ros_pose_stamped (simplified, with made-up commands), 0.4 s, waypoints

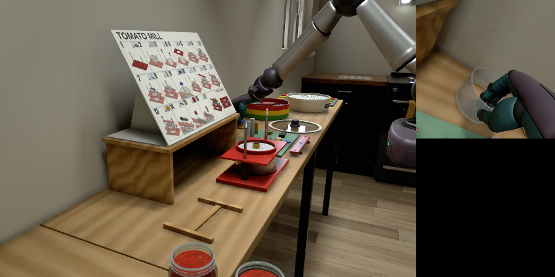R 693 -81 73, 15 -1 -99, 98 -9 15, 0, tips 15 39 124, 23 54 125, 5 52 125, -10 42 57, -22 41 52. Base. Camera 195 1102 395, 44 -85 -29, -89 -46 0
pose: {position: {x: 0.6926, y: -0.0808, z: 0.0727}, orientation: {x: 0.737, y: 0.672, z: 0.052, w: 0.054}}
gripper: {position: 0.0000}
thumb: {thumb_x: 0.0148, thumb_y: 0.0393, thumb_z: 0.1236}
index: {index_x: 0.0235, index_y: 0.0538, index_z: 0.1253}
middle: {middle_x: 0.0047, middle_y: 0.0524, middle_z: 0.1252}
ring: {ring_x: -0.0097, ring_y: 0.0419, ring_z: 0.0565}
little: {little_x: -0.0216, little_y: 0.0409, little_z: 0.0516}
base: {forward: 0.0000, left: 0.0000, turn_left: 0.000}

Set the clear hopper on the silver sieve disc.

pose: {position: {x: 0.6756, y: -0.0654, z: 0.1238}, orientation: {x: 0.713, y: 0.692, z: 0.079, w: 0.079}}
thumb: {thumb_x: 0.0171, thumb_y: 0.0593, thumb_z: 0.1157}
index: {index_x: 0.0213, index_y: 0.0433, index_z: 0.1210}
middle: {middle_x: 0.0049, middle_y: 0.0418, middle_z: 0.1194}
ring: {ring_x: -0.0107, ring_y: 0.0428, ring_z: 0.0557}
little: {little_x: -0.0216, little_y: 0.0417, little_z: 0.0507}
base: {forward: 0.0000, left: 0.0002, turn_left: 0.000}
